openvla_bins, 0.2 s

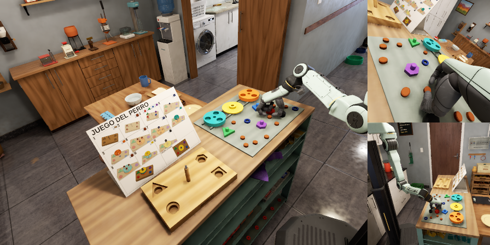R 448 -32 1073, 9 86 49, -94 -9 33, 12, tips 22 34 129, 23 78 130, 8 52 90, -13 48 80. Base. Camera 1590, -13 -79 -59

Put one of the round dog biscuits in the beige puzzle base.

129 131 130 128 128 128 15 128 129 128 129 126 128 128 128 128 128 128 128 128 128 128
